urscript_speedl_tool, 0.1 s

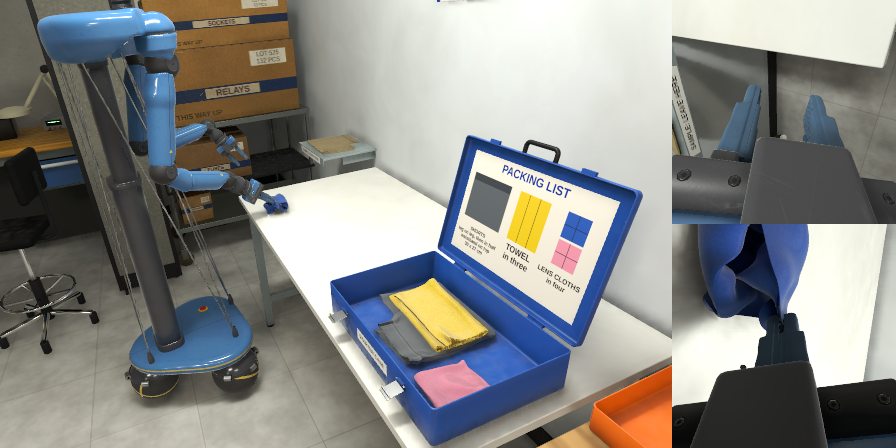R -344 773 1904, 69 61 39, 53 -79 30, 2. L -515 671 2195, 56 82 12, -80 57 -16, 41. Base. Camera 850, -3 43 90, 100 7 0

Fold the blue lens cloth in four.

speedl(in_tool([0.000, 0.004, -0.004, 0.00, 0.00, 0.00]), a=5) # right
rq_move(242) # right
speedl(in_tool([0.000, 0.000, 0.000, 0.00, 0.00, 0.00]), a=5) # left
rq_move(144) # left
set_base([0.000, 0.000, 0.00])
